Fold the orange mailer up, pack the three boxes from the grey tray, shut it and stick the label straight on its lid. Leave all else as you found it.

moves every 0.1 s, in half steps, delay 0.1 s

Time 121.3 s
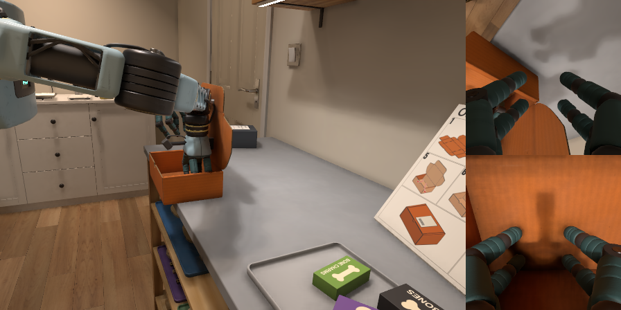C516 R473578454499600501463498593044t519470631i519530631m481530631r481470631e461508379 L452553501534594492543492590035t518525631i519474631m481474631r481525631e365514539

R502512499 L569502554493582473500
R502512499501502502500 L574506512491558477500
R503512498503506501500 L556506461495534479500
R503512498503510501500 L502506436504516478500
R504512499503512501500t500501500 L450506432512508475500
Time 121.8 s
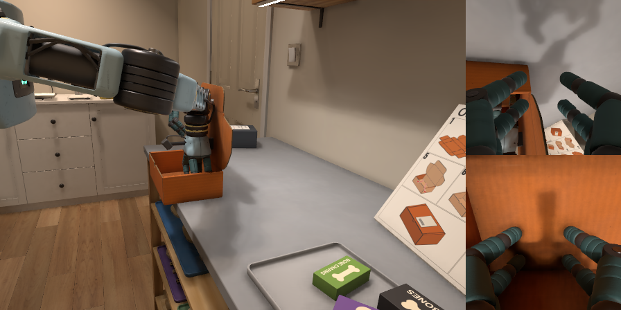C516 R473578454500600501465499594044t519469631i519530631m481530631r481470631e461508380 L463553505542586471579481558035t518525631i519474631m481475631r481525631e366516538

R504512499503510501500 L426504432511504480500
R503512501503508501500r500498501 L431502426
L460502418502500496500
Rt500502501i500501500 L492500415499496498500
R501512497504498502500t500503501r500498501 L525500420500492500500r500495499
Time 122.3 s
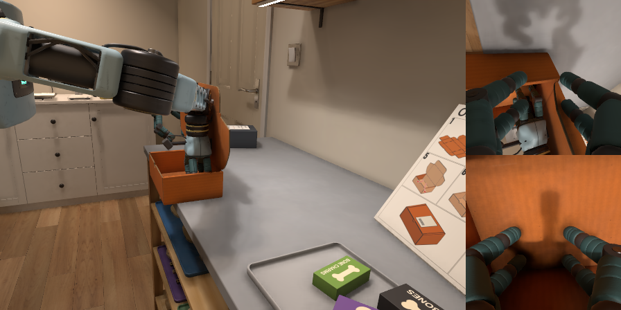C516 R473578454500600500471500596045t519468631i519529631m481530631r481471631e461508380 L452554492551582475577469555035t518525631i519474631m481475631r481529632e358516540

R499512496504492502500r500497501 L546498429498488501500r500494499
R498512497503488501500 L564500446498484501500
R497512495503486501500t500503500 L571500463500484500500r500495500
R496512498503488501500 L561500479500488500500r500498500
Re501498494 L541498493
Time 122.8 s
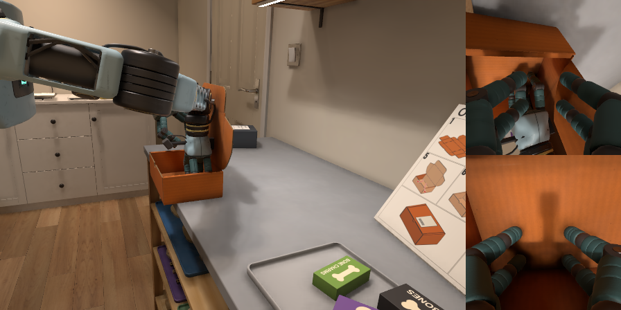C516 R473578454500600500466500594044t519470631i519530631m481530631r481471631e461508380 L461554481553582479573469562035t518525631i519474631m481475631r481522630e370522535

Rt499502500 Lr500503501e518496495
L503500501500500500500r500504501
L461500507500510500500r500505501
R498512497t499501500 L422500518500518500500r500506501
Rt500500501r500498501 L403500543
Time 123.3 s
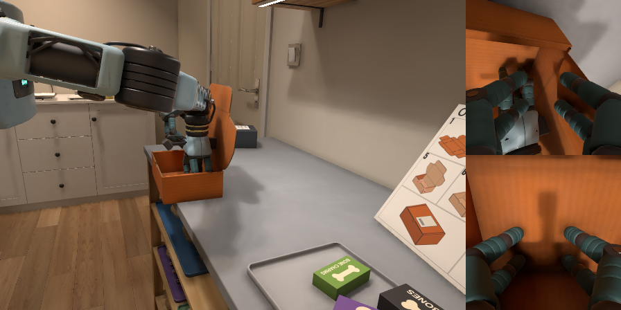C516 R473578454500600500463500593042t518471631i519530631m481530631r481470631e461507380 L463554480553582479572469562035t518525631i519474631m481475631r481522631e370521535

L404500555501506504500r500505501
L409496537501480519500r500502501
Rt500499500 L413492504499452537500t500505500i500495500m500495500r500505500
L433490484489426547500r500503500
L456490479479410546500i500496500
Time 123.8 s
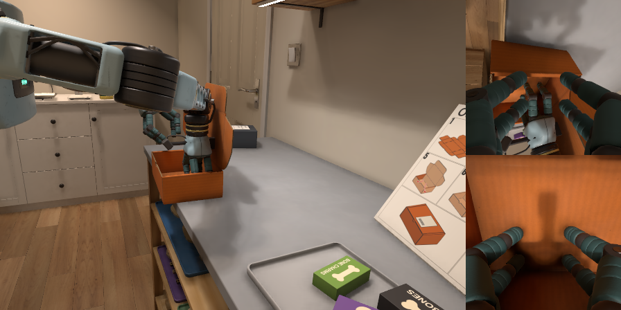C516 R473578454500600500463500593043t518471631i519530631m481530631r481469631e461507380 L444553487546587483569478569038t518527631i519473631m481473631r481528632e358515540

R499512496504500502500 L480492485471400542500
Rt500499501 L492492489469396539500
L500494490467396537500
R498512497t500498501 L503494491468398534500
L503496493470410531500
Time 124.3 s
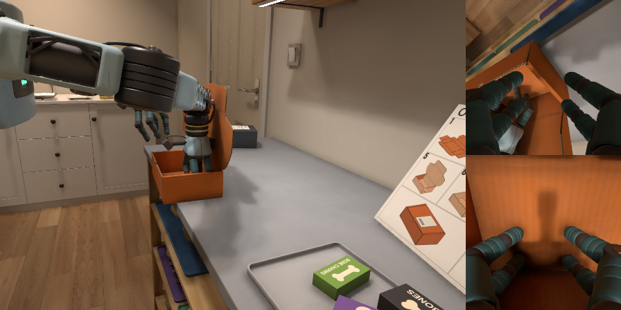C516 R473578454500600501463499593043t518471631i519530631m481530631r481469631e461507380 L440552484528595489509509599044t518530631i519470631m481470631r481530631e368520536

L503496493476426524500
L502498496484452516500
Rr500499501 L501498497
L501498497497490502500
Rt500497500
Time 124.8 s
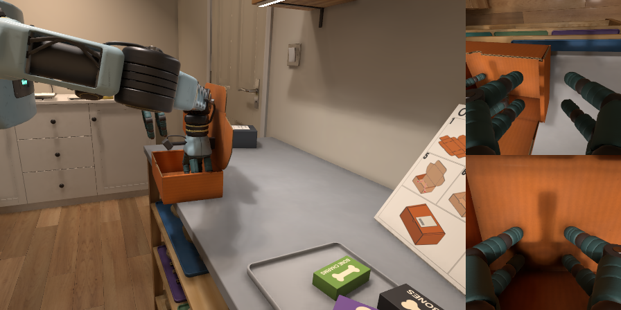C516 R473578454500600501463499593043t518471631i519530631m481530631r481469631e461507380 L440551484520597486467520592044t518530631i519470631m481470631r481530631e371521535

hold
hold
R494482495503504501500r500500501
R489450491502506503500t500498501
R476406487
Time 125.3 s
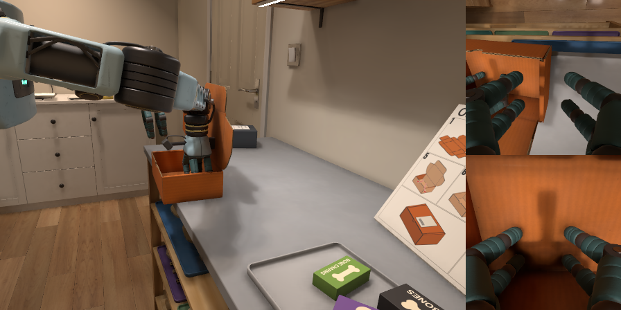C516 R473578454500600501463499593045t518469631i519530631m481530631r481469631e461507380 L440551484520597486466521592044t518530631i519470631m481470631r481530631e371521535

R465378478503504501500t500505500i500495500m500495500r500506499 L500498493
R473380451510502500500 L512502472506502505500
R491400416519498499500t500506499m500496500r500505499e507462381 L533508446511502512500
R517428384528492498500t500507498i500490498m500490498r500511497e494472341 L561520416515504521500
R534452367531482496500t500501500i500499500m500499500r500501500 L581536400517504525500e641486412
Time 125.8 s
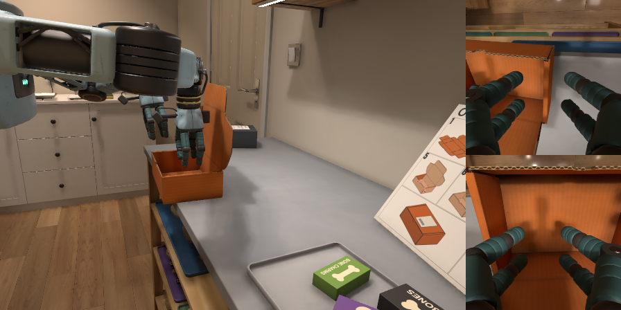C516 R469556446501600508465492593036t518473631i519526631m481526631r481474631e463498361 L443552479516598488466517593044t518530631i519470631m481470631r481530631e381523529

R540472382526458485500t500500501 L592566419517502525500e623482410
R541484408518436473500t500498501 L595592454515500519500
R537494438508420463500 L595612493510500510500
R536500453505414458500 L589616516505500504500
R536502460504414456500 L564598519
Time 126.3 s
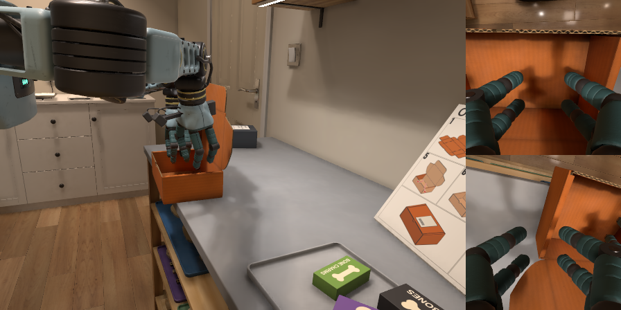C516 R477551427507597525437485576034t518474631i519525631m481525631r481475631e458497339 L460566467501600497466503594044t518530631i519470631m481470631r481530631e399521515

R536502460504412456500 L534572513
R539502461504412456500 L511540505501500497500
R545504466505412458500
R570508481512414468500
R590510503518422477500 Lr500501500
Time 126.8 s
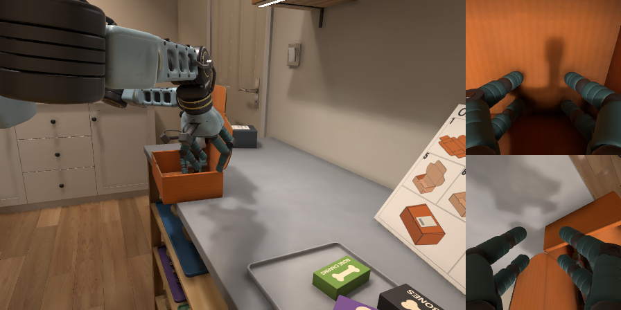C516 R485552419517592536403509525034t518474631i519525631m481525631r481475631e451497327 L468578469500600499466501594044t518530631i519470631m481470631r481529631e402523509

R565510538519444485500 L499512503497498499500
R517508563517468486500 L499512503497494499500
R459506550512486479500e499504498 L501512504497490499500i500499500
R419506520509494474500e476498466 L501510504497488499500t500499501
R399502502507496478500e469492456 L501510504497488499500
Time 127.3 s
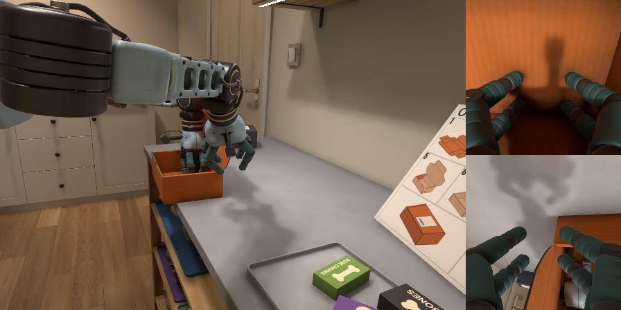C516 R492554426515585551403523489034t518474631i519525631m481525631r481475631e451500327 L469578469500600499463501593044t518531631i519470631m481470631r481529630e402523508

R399500509504498488500e481500477 L501510502499490498500m500500499r500502501
R415500535e505504507
R436500559500502500500r500505499 Lr500502501
R462500578498508501500r500506499 L498512504497502499500t500498500i500502500m500501500r500499500
R486500585498512501500r500505499 L498512504497506499500t500494499i500508499m500507499r500493499
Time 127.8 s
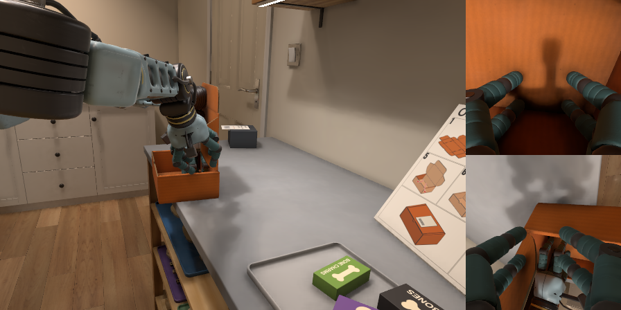C516 R477554429521582553406531490034t518474631i519525631m481525631r481472631e450500326 L469578469500600500458500591046t519533631i519470631m481470630r481530631e402523508

R509500584500516500500r500505499 L497512502496512498500t500491498i500514497m500513498r500486497
R527500574500516500500r500504500 L494512502496514498500t500489498i500516496m500515497r500484496
R530500554500512500500 L494510499496512498500t500492499i500509498m500508499r500489498
R524498532r500499501 L495508496497508499500t500498500i500499500m500500501r500498500
Rr500497501 L496508498t500507502i500487503m500487503r500512503
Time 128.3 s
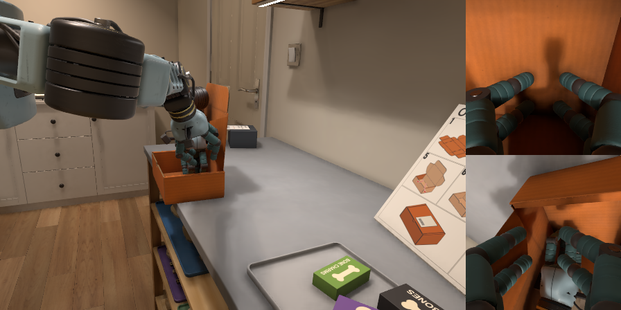C516 R478554444526582550405531499034t518474631i519525631m481525631r481479630e458503340 L469579470500600499464501593024t519524629i519483628m481483628r481518628e402524508

R502498499r500496501 L496508498t500508503i500487503
R474498467500492500500r500494501 Lt500509503m500487502r500511502
R453500433500482500500r500494501 Lt500508502m500490501r500510502
R455500404r500494501 Lt500508501i500497500m500493500r500509501
R467500396r500495501 Lt500509502m500496500r500508501
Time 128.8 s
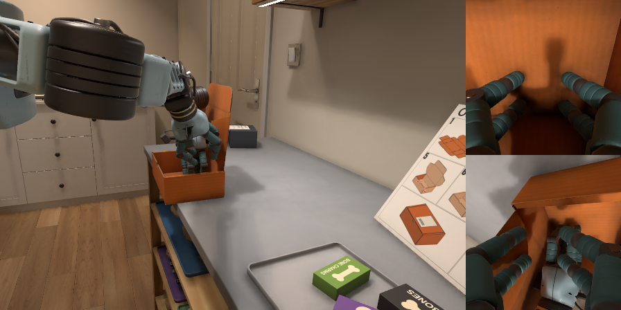C516 R476554439524582552405531495034t518474631i519525631m481525631r481476631e454502332 L469578469500600499466501594040t518527631i519471631m481469631r481527631e402523508

R468498412492502503500 Li500499500m500501500r500508501
R461496437484512509500r500501500
R452494455476518512500 Lt501508501m500503500
R450494467476520512500
R462496477481514508500 Lr500502501
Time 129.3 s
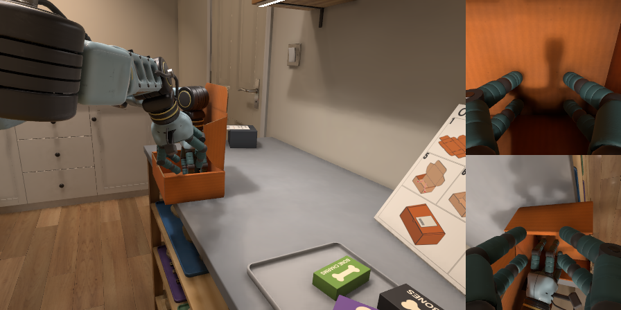C516 R468553423523587545404527497034t518474631i519525631m481525631r481474631e448499323 L469578469500600499466501594044t519530631i519470631m481469631r481533631e402523508

hold
Lr500501501
R496500501
Lr500500501
Lr500499500
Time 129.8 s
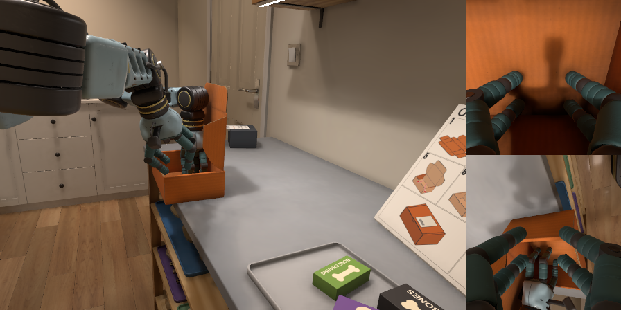C516 R465553421522590538403524500034t518474631i519525631m481525631r481474631e449499324 L469578469500600499466501594046t519531631i519470631m481470631r481533631e402523508

Lt500505501r500499500
Lr500498500
R498500504
R497500507 Lt500504500r500497500
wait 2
Lt499503501r500497500
hold
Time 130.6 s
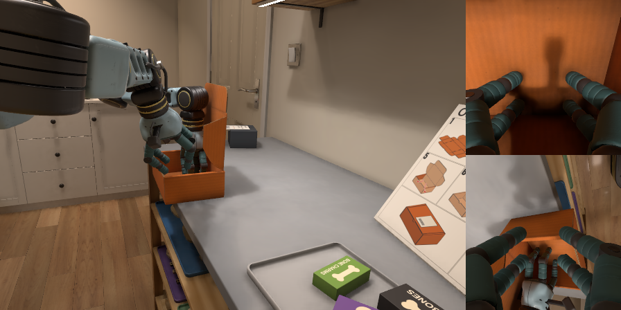C516 R464553421522590538403524500034t518474631i519525631m481525631r481474631e449499324 L468578469500600500466501594046t519532631i519469631m481470631r481532631e402523508

Lr500496500
R506492488501504502500t500492500i500509500m500509500r500491500 L490498500
R522480465501512502500 L479476495498500497500t500502501
R540462435504520502500 L465442488501498494500r500497500
R557444407505528504500t500497500 L450406481503498493500t500499500r500501500
R568434387505532504500r500499500 L433392471504498492500t500501499i500496500m500496500r500506500
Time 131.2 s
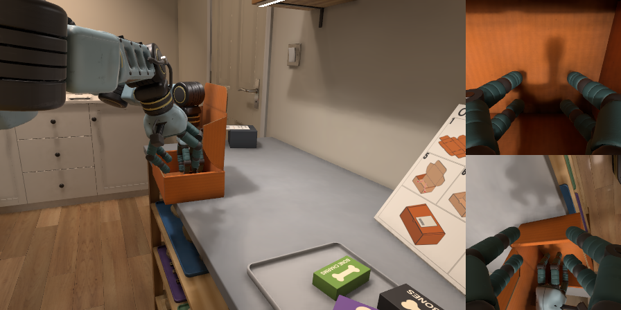C516 R469550415524590537403523507050t518467631i519533631m481533631r481467631e446498320 L466573468502600500465501594048t518534632i519470631m481470631r481528631e401523510

R575430380508536504500 L420398458504498492500e494466531
R578430378508536504500 L410422443506498491500e499462527
R580428376508538504500 L397450428505500489500e505458518
R569424374506542505500 L394488425506500491500e506478505
R556414374509550506500 L402526429504500492500
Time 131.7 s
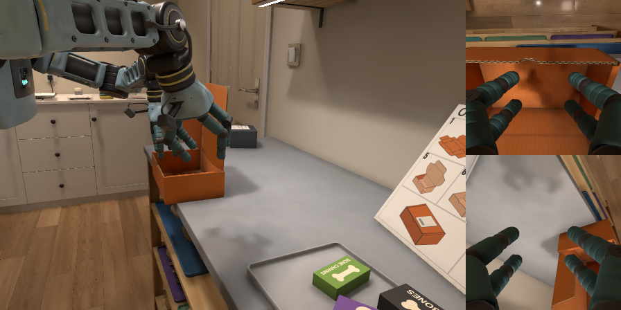C516 R486534388531588535408518535051t518466631i519534631m481534631r481466631e427492305 L447557456511599504464500593052t518535631i519466631m481466631r481534631e400516517

R531406373510558508500 L426566446501500494500
R508398378511568509500e438498475 L456602468
R482394383514576510500e439504479 L492602491
R465392390515582511500 L532572512
R459398399515578511500 L564534526
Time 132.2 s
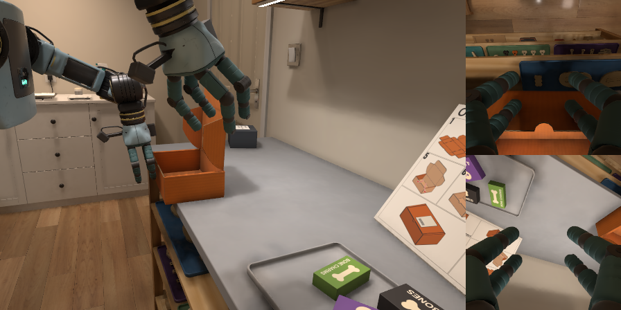C516 R489516365539588528429509570051t518466631i519534631m481534631r481466631e415491301 L439572449513599505464500593052t518535631i519466631m481466631r481534631e398522515

R462412414512568511500 L582512533
R471436437508550509500 L588504536
R482462464503530505500 L588502536
L588502536
L588500536
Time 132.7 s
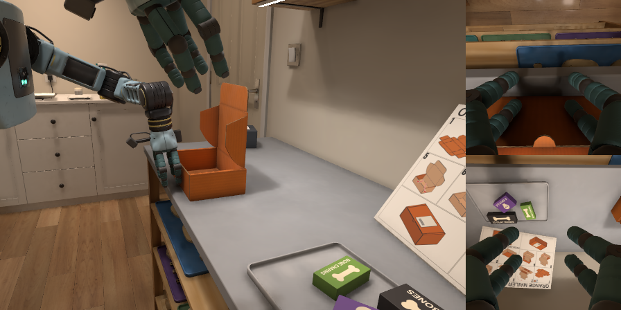C516 R484502350543588519461500592051t518466631i519534631m481534631r481466631e408492299 L456575455512599505464500593052t518535631i519466631m481466631r481534631e400521513

L583500532
R497498502 L572500530
L539476517
L490434502e503472515
L442406508501494497500t500495500i500505500m500505500r500495500e485468545
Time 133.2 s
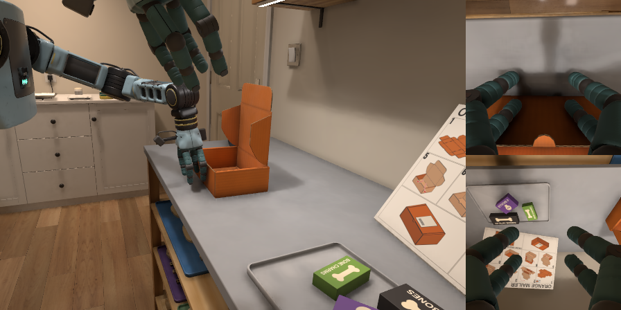C516 R484501350543588518462500592051t518466631i519534631m481534631r481466631e408492299 L470574461512599505464500593052t518535631i519466631m481466631r481534631e405518508

L414402538499482498500e461470571
L403418575497472499500t500495500i500505500m500505500r500495500
L403432602496464501500t500495500i500505500m500505500r500495500
L403444616496462501500t500497499i500505499m500504499r500496499
L402448622496460501500t500487497i500519495m500519495r500481495
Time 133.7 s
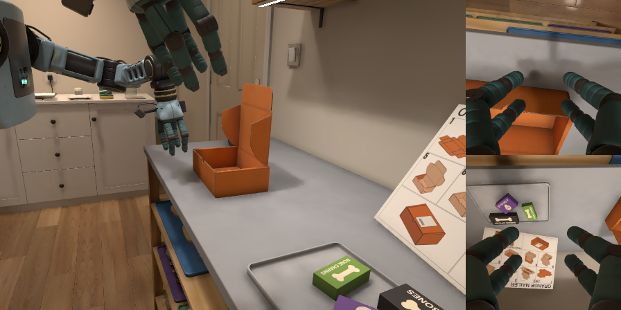C516 R483501350543588518462500592051t518466631i519534631m481534631r481466631e408492299 L454556472514599505451503587041t518528631i519471631m481471631r481529631e396513522

L402450622496460501500t500495499i500508498m500508498r500492498
L401452625496458501500t500487497i500519494m500520494r500480494
L401452625496458501500t500505501i500493502m500493502r500507502
L401452625496458501500t500506502r500509503
L409454614497462502500
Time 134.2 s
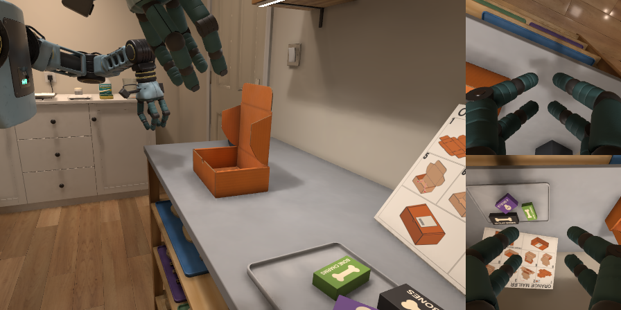C516 R483501350543588518462500592051t518466631i519534631m481534631r481466631e408492299 L434546497514599504428507569019t518520629i519484628m481484628r481516628e371508539

L420460599497466502500t500503501
L441470573498474501500i500497501m500497501
L465482544
hold
hold
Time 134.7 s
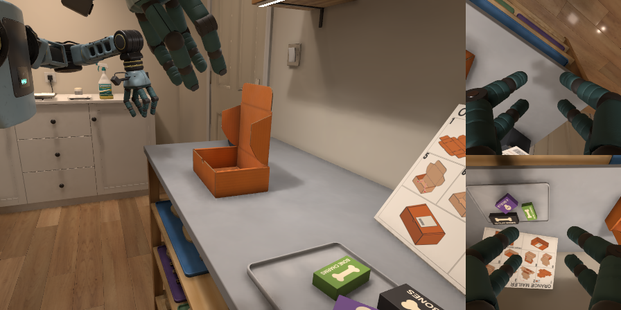C516 R483501350543588518462500592051t518466631i519534631m481534631r481466631e408492299 L422540513513599505417508554034t518525631i519475631m481475631r481525631e348500544

hold
hold
hold
hold
R497498499 L496500501
R498498497 L494500502
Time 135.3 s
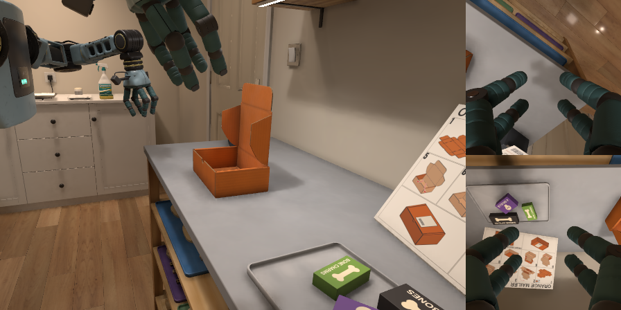C516 R483501350543588518462500592051t518466631i519534631m481534631r481466631e408492299 L422540513513599505416508554034t518525631i519475631m481474631r481525631e347499544

hold
hold
R497498499
hold
hold
B502500504
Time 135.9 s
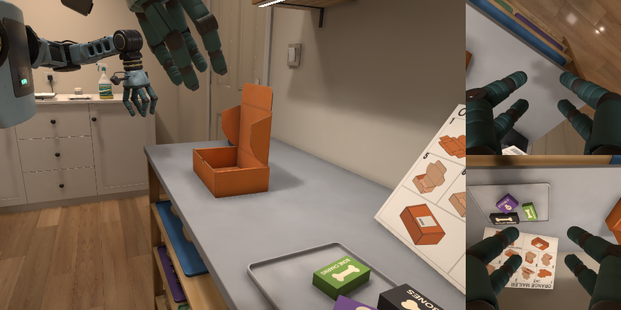C516 R483501349543588518462500592051t518466631i519534631m481534631r481466631e408492299 L421540514513599505416508554034t518525631i519475631m481474631r481525631e346499544

B507498515
B514496530
B522495545
B528494558
B532494566
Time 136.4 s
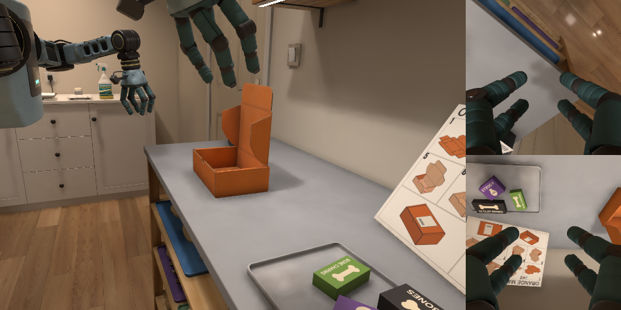C516 R496501364541588523452500588051t518466631i519534631m481534631r481466631e423492304 L417539521512599507411508545034t518525631i519475631m481474631r481525631e342499543

B534493570
B534493571
B531494567
B528495558
B522495547
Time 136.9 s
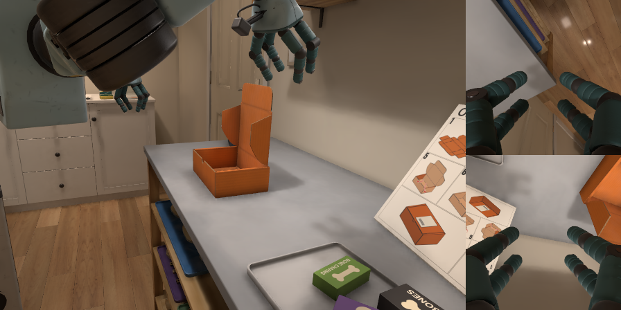C516 R523501409533589532430500572051t518466631i519534631m481534631r481466631e472492334 L405540539510599510402508519034t518525631i519475631m481474631r481525631e324499539

B515496533
B508498516
hold
hold
hold
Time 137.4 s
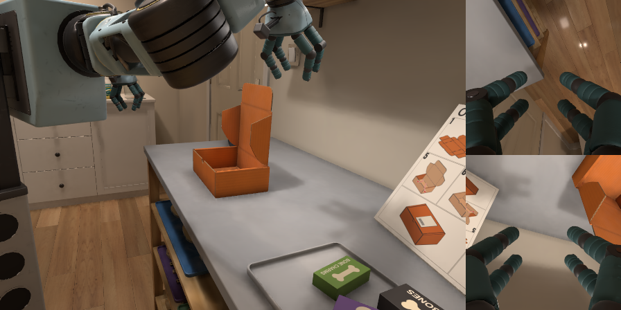C516 R527501420531588534426500567051t518466631i519534631m481534631r481466631e481492342 L401540542509599510401508513034t518525631i519475631m481474631r481525631e321499538

hold
hold
hold
hold
hold
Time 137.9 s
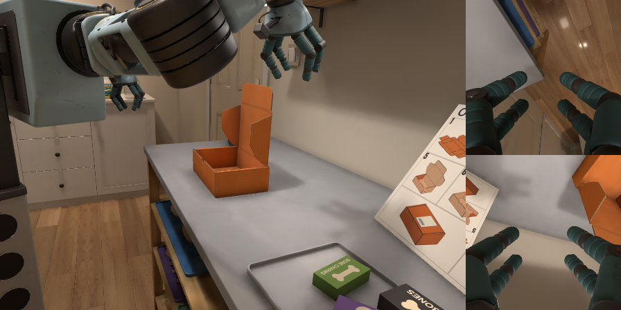C516 R527501420531588534426500567051t518466631i519534631m481534631r481466631e481492342 L402540542509599510401508513034t518525631i519475631m481474631r481525631e321499538

R505512475501518504500t500492500i500508500m500508500r500493500
R515528448502538510500
R526546414503560518500
R531558391503576522500t500498500
R534564377504586527500
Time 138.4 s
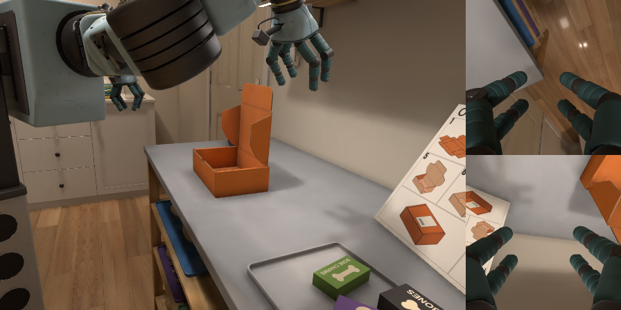C516 R531507408532591527448493585066t518459631i519541631m481541631r481460631e474492338 L402540542509599510401508513034t518525631i519475631m481474631r481525631e321499538

R537568372504592527500e453502474
R537568372502594528500r500499500
R539570371502594528500
R538570369502594528500
R540570368501594526500
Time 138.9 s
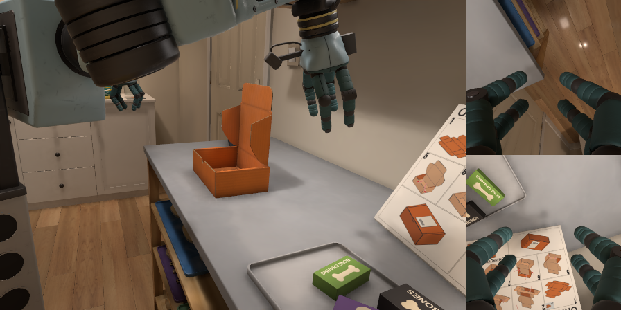C516 R538520385527596512505486599066t518459631i519541631m481541631r481459631e467492334 L402540542509599510401508513034t518525631i519475631m481474631r481525631e321499538

R538568369501594526500e503498501
R540568368501594526500e511498505
R540570368503594525500e524498510
R541574369503592525500e539498517
R542590378502584523500
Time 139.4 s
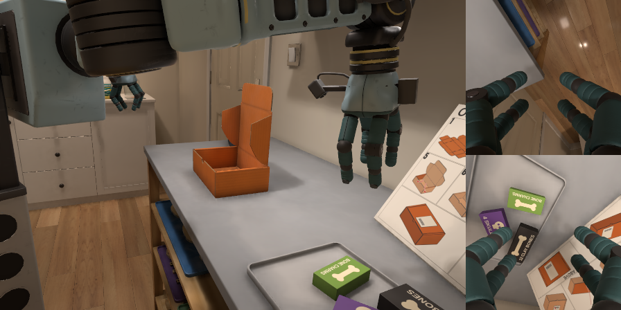C516 R547535358511599502567491574066t518459631i519541631m481541631r481459631e467491334 L402540542509599510401508513034t518525631i519475631m481474631r481525631e321499538

R545606393501570519500
R541610423499548513500
R535600452
R522568475
hold
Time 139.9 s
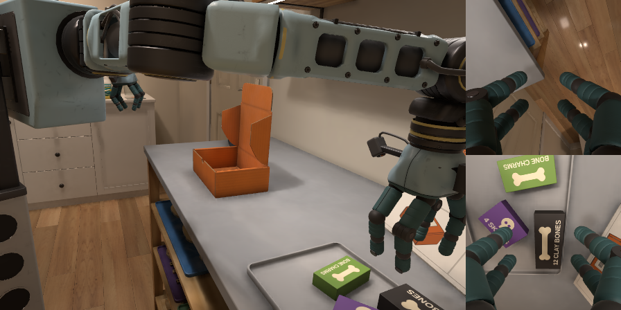C516 R555557340499600501591501542066t518459631i519541631m481541631r481459631e480493341 L402540542509599510401508513034t518525631i519475631m481474631r481525631e321500538

hold
hold
hold
hold
hold
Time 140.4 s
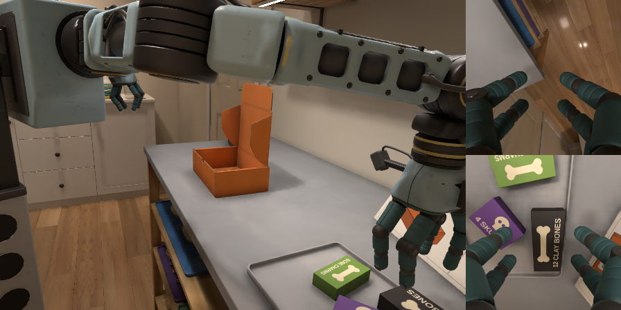C516 R556558339500600500591500542066t518459631i519541631m481541631r481459631e480493341 L402540542509599510401508513034t518525631i519475631m481474631r481525631e321500538

hold
R498498504
hold
hold
hold
hold
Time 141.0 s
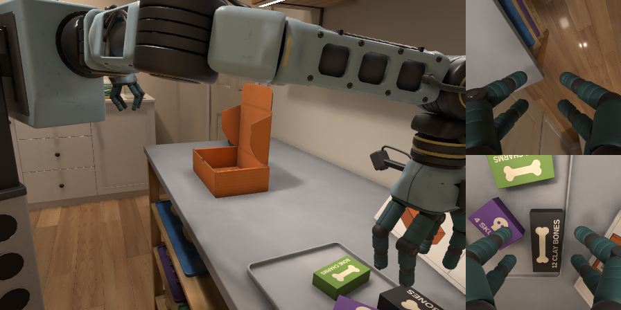C516 R556559340500600500591500542066t518459631i519541631m481541631r481459631e480493341 L402540542509599510401508513034t518525631i519475631m481474631r481525631e321500538

R504520495
R511542492
R513562491500502500500
R511568492
R507562493
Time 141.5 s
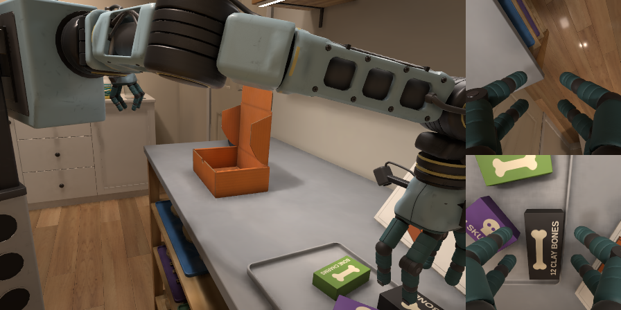C516 R558567339499600500591500541066t518459631i519541631m481541631r481459631e484494345 L402540542509599510401508513034t518525631i519475631m481474631r481525631e321500538

R502548496
R499532498
R497522499
hold
hold
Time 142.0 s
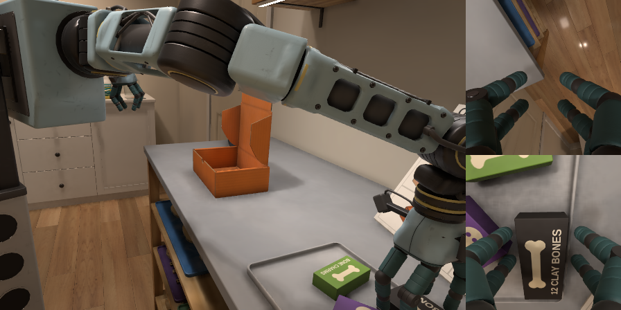C516 R559575338500600500591500541066t518459631i519541631m481541631r481459631e487495347 L402540542509599510401508513034t518525631i519475631m481474631r481525631e321500538

R497500499
Rt500505500i500495500m500495500r500505500
hold
Ri500495500m500495500
Rt500505500i500495500m500495500r500505500
Rt500505500i500495500m500495500r500505500
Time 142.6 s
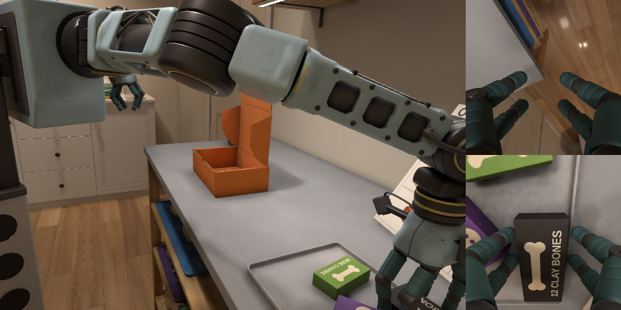C516 R559575338500600500591500541058t518463631i519537631m481537631r481463631e487495347 L402540542509599510401508513034t518525631i519475631m481474631r481525631e321500538

Rt500500499i500495500m500495500r500505500
Rt500498500i500495500m500495500r500505500
Rt500504499i500494499m500495499r500506499
Rt500512499i500486498m500486498r500515497
Rt500517497i500477495m500477495r500524494
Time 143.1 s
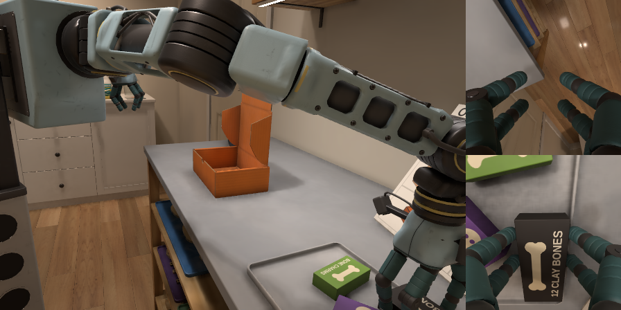C516 R559575338500600500591500541052t518465631i519533631m481533631r481466631e487495347 L402540542509599510401508513034t518525631i519475631m481474631r481525631e321500538

R497494499t500516497i500476494m500476494r500525494
R497478499i500476494m500476494r500524494
R497456502
R492420513
R486390522
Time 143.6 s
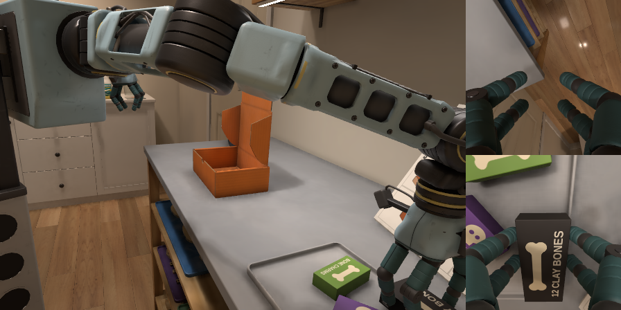C516 R559571339500600500591500541049t518467631i519533631m481533631r481467631e486495346 L402540542509599510401508513034t518525631i519475631m481474631r481525631e321500538

R481378528
R481386528e470492477
R485422520
R491458511
hold
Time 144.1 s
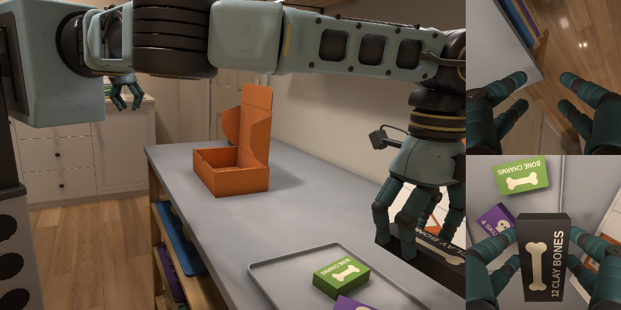C516 R556551344500600500591500541049t518467631i519533631m481533631r481467631e479492341 L402540542509599510401508513034t518525631i519475631m481474631r481525631e321500538

hold
hold
hold
hold
R493484532501492497500
R488472564503482493500
